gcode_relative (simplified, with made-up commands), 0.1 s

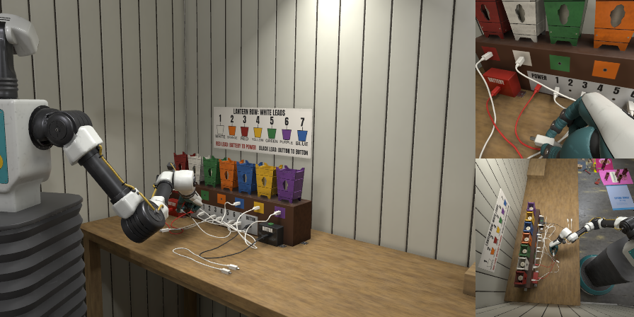R 500 -334 93, 26 55 -79, 88 -47 -4, 0, tips 18 36 125, 19 57 126, 6 44 63, -10 41 57, -21 41 51. Base. Camera -1029 -895 530, 97 21 -14, 21 -98 0

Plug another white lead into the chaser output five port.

G91 G1 X7.3 Y-6.6 Z2.6 A-0.7 B-0.2 C-6.5 S0.0
M100 (thumb) 0.2 2.2 -1.1
M100 (index) 0.6 -3.0 -1.8
